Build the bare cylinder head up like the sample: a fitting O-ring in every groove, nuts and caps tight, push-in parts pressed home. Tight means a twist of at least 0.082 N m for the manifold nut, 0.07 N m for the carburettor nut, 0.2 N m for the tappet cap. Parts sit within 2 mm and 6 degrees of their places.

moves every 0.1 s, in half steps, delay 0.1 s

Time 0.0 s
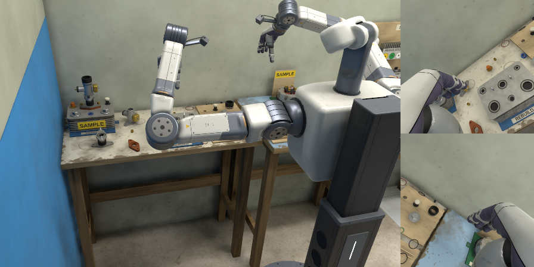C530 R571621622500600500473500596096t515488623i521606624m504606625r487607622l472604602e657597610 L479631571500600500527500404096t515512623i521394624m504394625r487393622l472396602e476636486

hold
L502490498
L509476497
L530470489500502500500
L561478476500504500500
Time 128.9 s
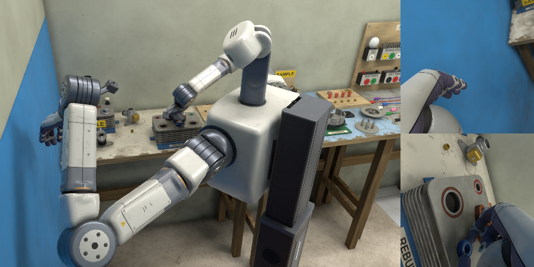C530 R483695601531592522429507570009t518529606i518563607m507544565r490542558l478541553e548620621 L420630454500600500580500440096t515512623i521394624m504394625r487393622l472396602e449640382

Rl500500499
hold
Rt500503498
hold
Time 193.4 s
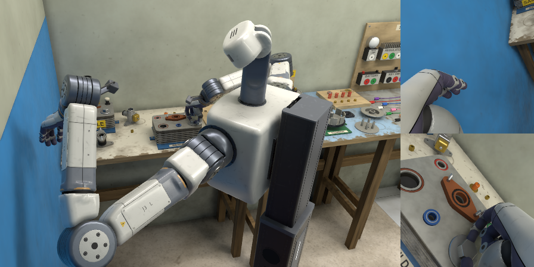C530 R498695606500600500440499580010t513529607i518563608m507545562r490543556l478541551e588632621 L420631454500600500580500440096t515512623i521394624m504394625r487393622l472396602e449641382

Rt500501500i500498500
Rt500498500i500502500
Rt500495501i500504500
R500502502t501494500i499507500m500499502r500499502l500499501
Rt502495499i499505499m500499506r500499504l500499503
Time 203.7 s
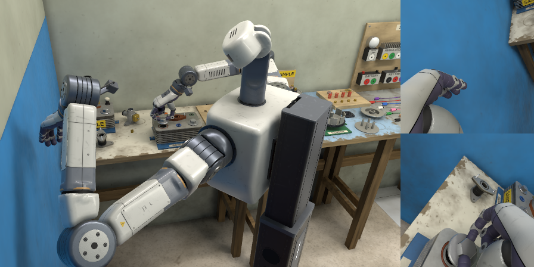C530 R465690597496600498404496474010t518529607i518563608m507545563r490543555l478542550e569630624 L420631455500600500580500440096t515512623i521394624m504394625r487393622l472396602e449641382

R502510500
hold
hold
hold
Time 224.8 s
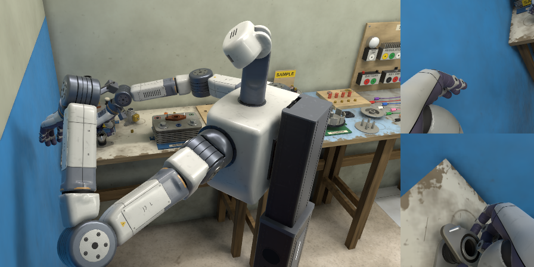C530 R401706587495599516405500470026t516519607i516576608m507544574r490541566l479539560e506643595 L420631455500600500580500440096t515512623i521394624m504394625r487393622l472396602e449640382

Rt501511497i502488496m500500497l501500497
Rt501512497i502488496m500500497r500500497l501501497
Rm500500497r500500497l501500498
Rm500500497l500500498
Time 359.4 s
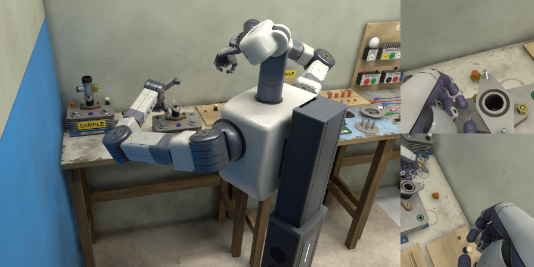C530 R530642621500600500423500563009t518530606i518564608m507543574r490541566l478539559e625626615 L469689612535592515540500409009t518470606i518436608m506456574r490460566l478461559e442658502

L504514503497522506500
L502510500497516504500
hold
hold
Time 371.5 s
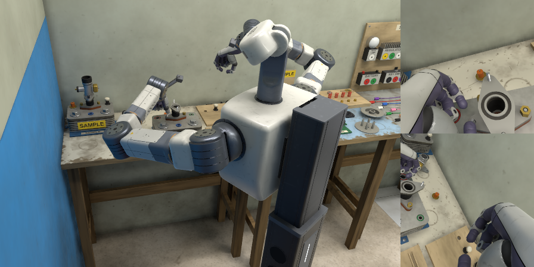C530 R530642621500600500423500563009t518530606i518564608m507543574r490541566l478539559e625626615 L468687612530594515546500411010t517471607i518436608m507457574r490460566l479461560e442655503

L504518503500522500500
L504518503500522500500
L502514502500518500500
L502510502502514498500
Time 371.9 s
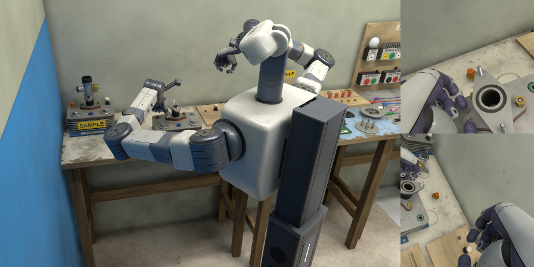C530 R529642621500600500423500563009t518530606i518564608m507543574r490541566l478539559e625626615 L469690612532594511533500405010t517471607i518436608m507457574r490460566l479461560e443657503

L500506500
L500502500500502500500
hold
hold
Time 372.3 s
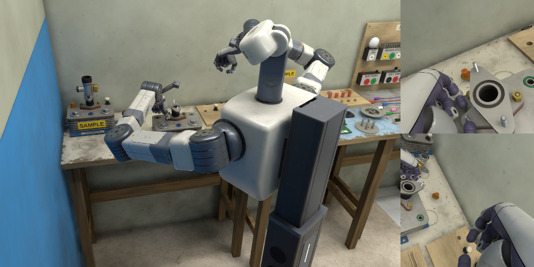C530 R529642621500600500423500563009t518530606i518564608m507543574r490541566l478539559e625626615 L469691612533594509527500404010t517471607i518436608m507457574r490460566l479461560e443658504

hold
L498500500500506500500
L500500500500512500500
L500500500500520500500
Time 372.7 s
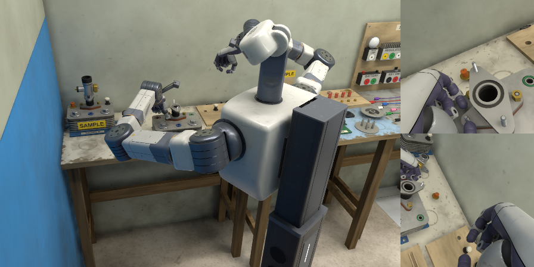C530 R530642621500600500423500563009t518530606i518564608m507543574r490541566l478539559e625626615 L469691612533594508524500403010t517471607i518436608m507457574r490460566l479461560e443657504

L500500500500524500500
L500500500500528500500
L502500500500528500500
L502498500500522500500
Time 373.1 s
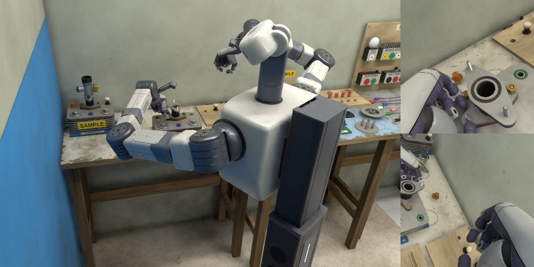C530 R529642621500600500423500563009t518530606i518564608m507543574r490541566l478539559e625626615 L469691612534594502507500400010t517471607i518436608m507457574r490460566l479461560e444657505

L502500500500516500500t500498500
L508500501t501496498i501504498m500500499r500500499l500500499e501494504
L518500501t500498500i500503500m499500500r500500501l501500500
L519500509t501495498i501506498m500500499r500500499l500500499
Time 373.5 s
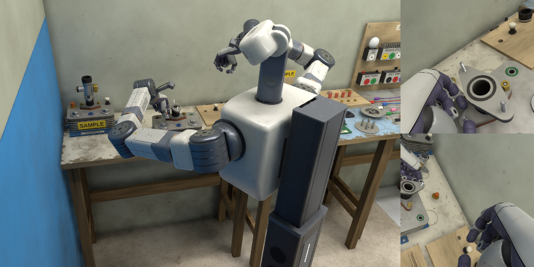C530 R529642621500600500423500563009t518530606i518564608m507543574r490541566l478539559e625626615 L470691612534594499497500400006t518468606i518437607m506457574r490460566l478461559e445657507

L513502518t500501501i500499501m500500501r500500501l501500500
L481502517t500496498i501504498m500500499r500500499l500500499
L450500506t499502501i499498501m500500501r500500501l500500501
L455500480
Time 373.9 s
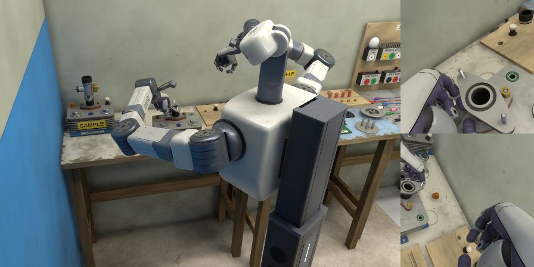C530 R530642621500600500423500563009t518530606i518564608m507543574r490541566l478539559e625626615 L471691615534594499497500400003t520467606i519440606m506457573r490460566l479461559e447656510

L470504460500500500500t495504501i499496501
L504508462t493507502
L538504482t495502500i500500501
L548500518t499496499i500504499m500500499r500500499l501500499
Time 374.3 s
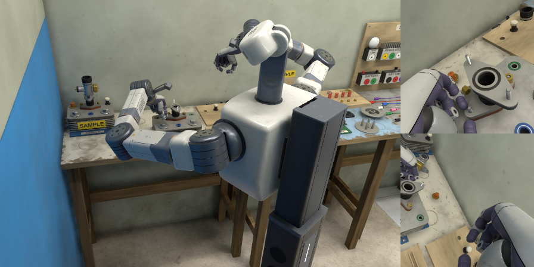C530 R529642621501600500422500563009t518530606i518564608m507543574r490541566l478539559e625626615 L468692609534594499497500400008t518470607i518437607m506457574r490460566l478461560e444657505

L523500541t501490496i502510496m500500497r500500497l501500497
L477500537t502486493i502513493m500500497
L449500514t500502501i499497502m500499501r500500501l500500501
L451500479t499506502m500500502l500500502e481494479
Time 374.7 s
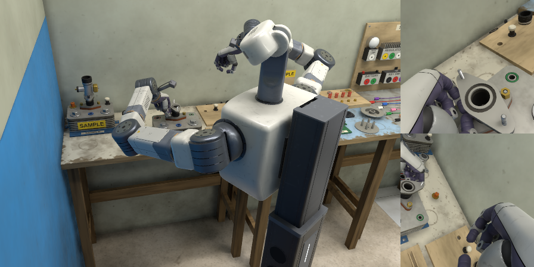C530 R530642621500600500423500563009t518530606i518564608m507543574r490541566l478539559e625626615 L471691615535594499497500400000t520460602i520447603m506457571r490460564l479461558e448657510

L475506455t497509504
L525502464t499504502m500500501
L555500487
L549498521
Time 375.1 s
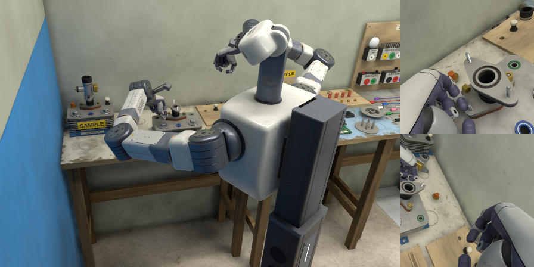C530 R529642621501600500422500563009t518530606i518564608m507543574r490541566l478539559e625626615 L468691609534594499498500400006t517468606i518436609m507457574r490460566l479461560e444657504

L521500540500498502500i500503499
L474498534500488500500
L449498512500478500500t500499500
L455500476500470500500
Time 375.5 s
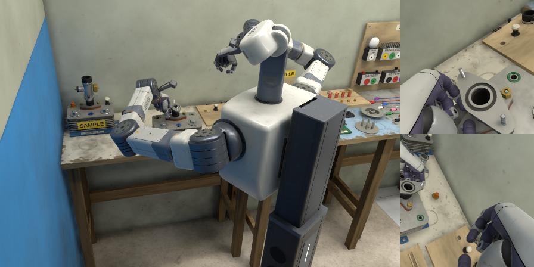C530 R530642621500600500423500563009t518530606i518564608m507543574r490541566l478539559e625626615 L470692615534594500502499400007t520469607i518439608m507457574r490460566l479461560e447656509

L475500455500468502500
L517504470500470500500t496496498
L551500501500470498500t499499499e500498502
L541500531500470500500
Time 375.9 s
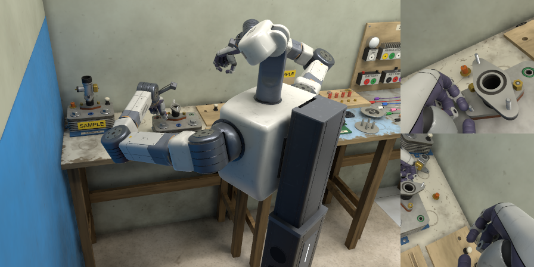C530 R529642621501600500422500563009t518530606i518564608m507543574r490541566l478539559e625626615 L468692609533594508524500403004t517467606i518438608m507457574r490460566l479461560e442657501

L509498544500470500500t501501500
L464500522500470500500
L447500487500470500500
L467502458500468500500
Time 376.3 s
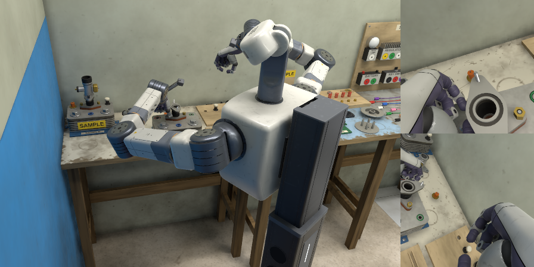C530 R530642621500600500423500563009t518530606i518564608m507543574r490541566l478539559e625626615 L469691615531594515543500410006t520468607i518439608m507457574r490460566l479461560e444656506

L496502451500470502500
L532504481500480500500t496498499
L548502518498496500500t499501500i500498500e519496530
L524502526498514500500
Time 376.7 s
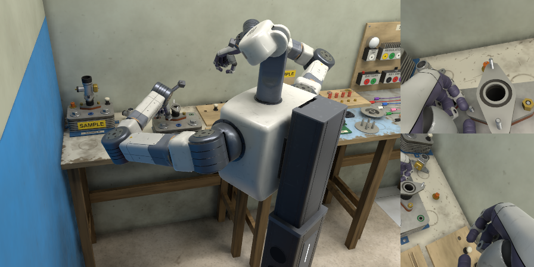C530 R529642621501600500422500563009t518530606i518564608m507543574r490541566l478539559e625626615 L471691611528594520558500418006t517468606i518437609m507457574r490460566l479461560e443658503

L489500514500526500500i500500499
L473498502500520500500
L484498499
hold
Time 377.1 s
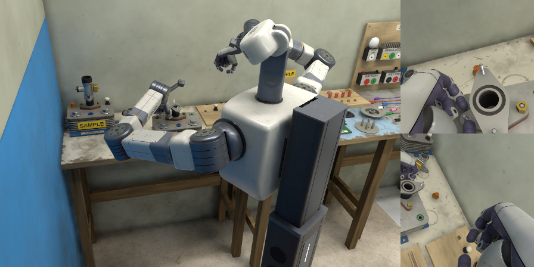C530 R529642621500600500423500563009t518530606i518564608m507543574r490541566l478539559e625626615 L469691612530594516547500412007t517469606i518437608m507457574r490460566l479461560e443657503

hold
hold
hold
L498500498
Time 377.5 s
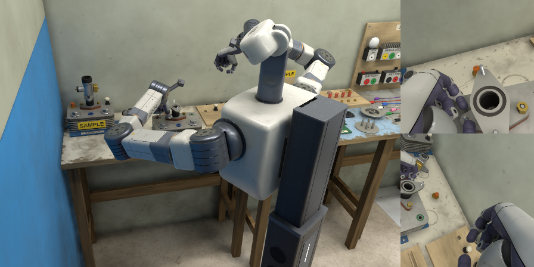C530 R530642621500600500423500563009t518530606i518564608m507543574r490541566l478539559e625626615 L469691613530594516547500412007t517469606i518437608m507457574r490460566l479461560e443657503

L498500498
hold
hold
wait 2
L500500500502494498500
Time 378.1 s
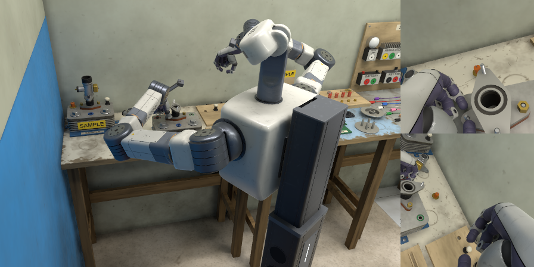C530 R530642621500600500423500563009t518530606i518564608m507543574r490541566l478539559e625626615 L469691612530594516547500412007t517469606i518437608m507457574r490460566l479461560e442657503

L500500500502486498500
L498500500505478497500
L500500500505474495500
L500502498505470495500
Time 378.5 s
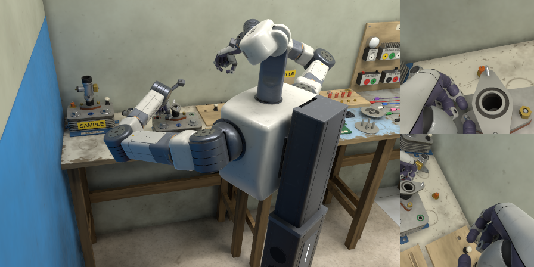C530 R530642621500600500423500563009t518530606i518564608m507543574r490541566l478539559e625626615 L469691612530593521557501418007t517469606i518437608m507457574r490460566l479461560e443658503

L500502498505470495500
L500500500503474494500
L500500500503482494500t500495500i500505500
L500500500
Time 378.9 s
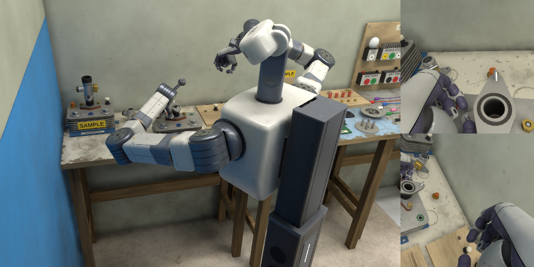C530 R530642621500600500423500563009t518530606i518564608m507543574r490541566l478539559e625626615 L469691613529591530571500430007t517469606i518437608m507457574r490460566l479461560e444661503

hold
Li501505500
L500500500500502500500t500504500i500505500
Li500505500
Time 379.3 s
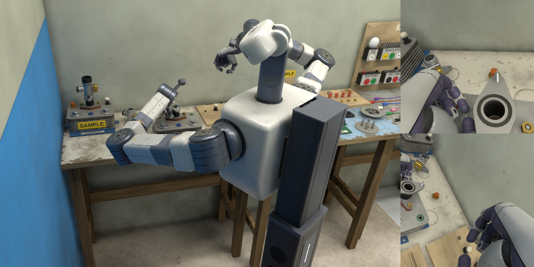C530 R530642621500600500423500563009t518530606i518564608m507543574r490541566l478539559e625626615 L469691612529591531573500431000t517465607i519443608m507457574r490460566l479461560e444661503

L500500500500504500500i500505500e494490499
L500500500500516500500t501495498i501503498m500500499r500500499l500500499e491490494
L500500502500530500500t501488495i502507494m500500497r500500497l500500498
L500500502500538500500t502483491i503512490l501500497
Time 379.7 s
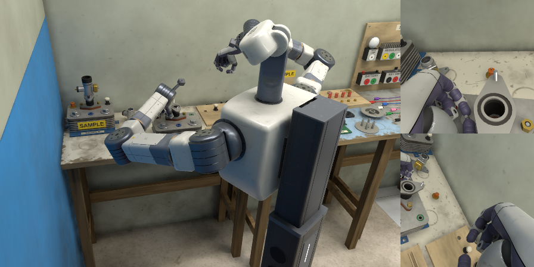C530 R529642621500600500423500563009t518530606i518564608m507543574r490541566l478539559e625626615 L469691612531591528567500426000t518465606i519447608m507457574r490460566l479461559e443660502

L500498500500536500500t502485492i503513491m500500497r500500497
L500498500500524500500t502485492i503515491m500500497r500500497l501499497
Li503515490m500500497r500500497
Lt502485491m500500497r500500497l500500498
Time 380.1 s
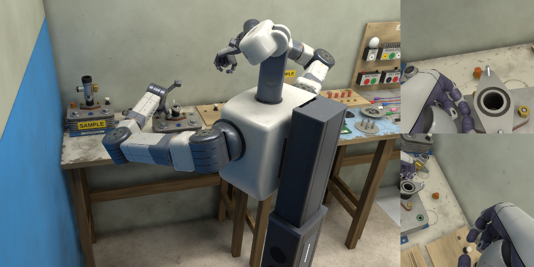C530 R529642621500600500423500563009t518530606i518564608m507543574r490541566l478539559e625626615 L469691612536591521551500414000t518463606i519447608m507456570r490460562l479460556e442659501

Lt502484490m500500497r500500497l500500498
hold
L500500500m500500497r500499497l500499498
hold
hold
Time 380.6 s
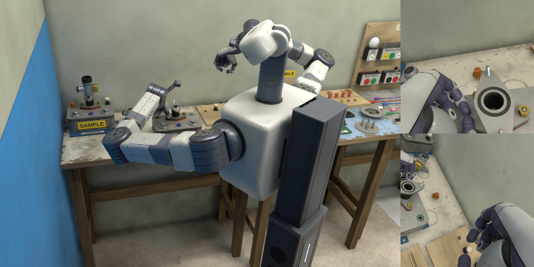C530 R530642621500600500423500563009t518530606i518564608m507543574r490541566l478539559e625626615 L469691612536591521551500414000t518463606i519447608m507456564r490459557l479459552e442659501

Lm500499498r500499499l500499499
hold
hold
Lr499499499
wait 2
Lt501492495i502508495
Lt500499500i500501500r501500500
Lt500502500i499497500
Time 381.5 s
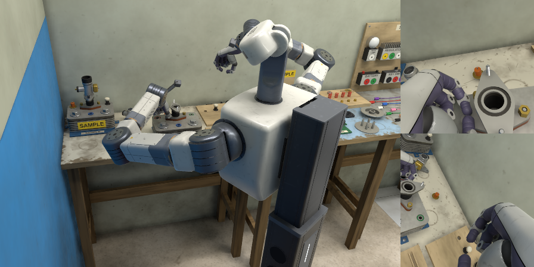C530 R529642621500600500423500563009t518530606i518564608m507543574r490541566l478539559e625626615 L469691612536591521551500414000t518463606i523450607m507455563r490458556l478459551e442659501

Lt500506501i497493501
Lt500510501i497488500m500501503r500501502l500501501
L500500500i497489500m500501506r500503503l500501504
Lt499502500i498493500r499501506l500501503
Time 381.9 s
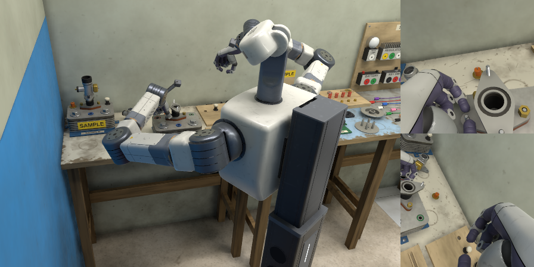C530 R529642621500600500423500563009t518530606i518564608m507543574r490541566l478539559e625626615 L469691612536591521551500414008t518470607i519440608m507456564r491459557l478459552e442659501

Lm500500506r499501504l501501505
Li500501500m500500506r500500503l501501504
Lt500499500i500501500r500500502l501501504
Lr500500502l500500502
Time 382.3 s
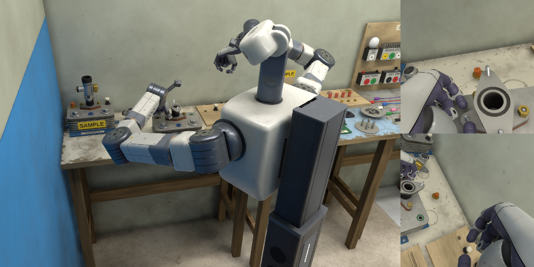C530 R530642621500600500423500563009t518530606i518564608m507543574r490541566l478539559e625626615 L469691612536591521551500414010t517471607i518436608m507457572r490460562l479461557e442659501

Lr500500502l500500502
L498494500r500500502l500500501
L496484497r500500502
L492476497
L493476495
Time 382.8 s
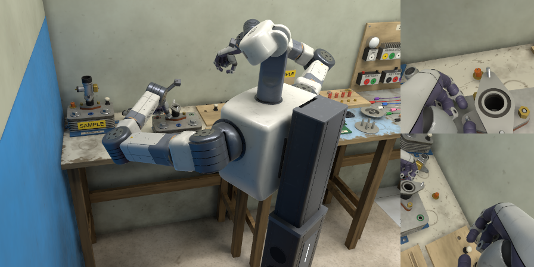C530 R530642621500600500423500563009t518530606i518564608m507543574r490541566l478539559e625626615 L469690612536591521551500414009t517470607i518436608m507457574r490460565l479461560e442658501

L494480497500502500500
hold
hold
L500500500
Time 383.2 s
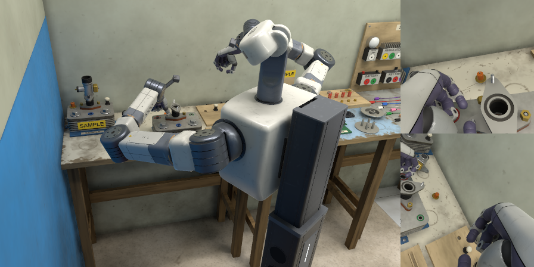C530 R529642621500600500423500563009t518530606i518564608m507543574r490541566l478539559e625626615 L468686612536591521550500413009t517470607i518436608m507457574r490460566l479461560e441657501

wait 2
L502504500500504502500
L504506503499510504500
L505512505499516506500
L505514505497520508500
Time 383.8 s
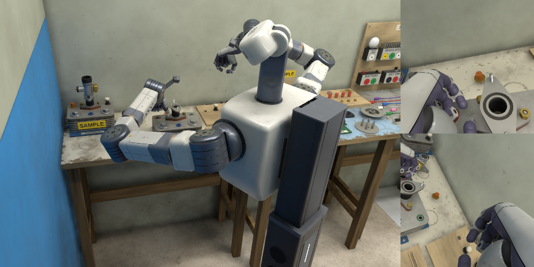C530 R529642621500600500423500563009t518530606i518564608m507543574r490541566l478539559e625626615 L468687612536591519547500412009t517470607i518436608m507457574r490460566l479461560e441657501

L506518503497524508500
L504516503497524508500
L502514502497520506500
L502510502497514504500e501492504
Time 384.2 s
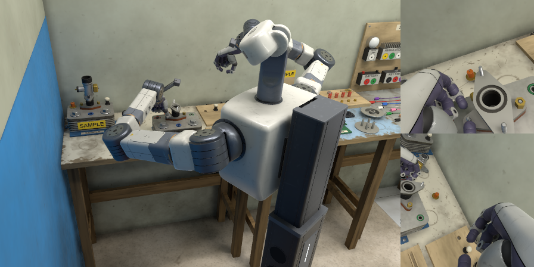C530 R530642621500600500423500563009t518530606i518564608m507543574r490541566l478539559e625626615 L469690612534593512533500406009t517470607i518436608m507457574r490460566l479461560e442656503

L502506500500508502500
hold
hold
hold
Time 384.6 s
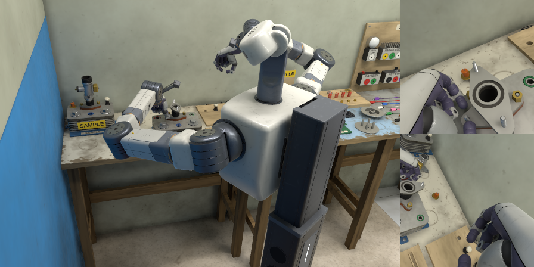C530 R530642621500600500423500563009t518530606i518564608m507543574r490541566l478539559e625626615 L469691612533594509527500404009t517470607i518436608m507457574r490460566l479461560e442655503

L508500503
L517500507t501496498i501504498r500500499l500500499
L518500515t500499500i500501500r500499500l501500500
L506500521t501495498i501505498m500500499r500500499l500500499
